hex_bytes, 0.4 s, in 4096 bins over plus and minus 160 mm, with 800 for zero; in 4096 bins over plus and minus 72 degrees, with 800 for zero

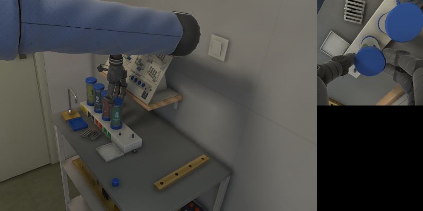R -145 618 1077, 0 100 0, 28 0 96, 48, tips 0 -38 176, 15 31 178, -15 35 178. Base. Camera 814, 4 51 86, 100 -8 0

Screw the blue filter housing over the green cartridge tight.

8038027AC7FC7F98109FF80075181D800874810800890810800800800
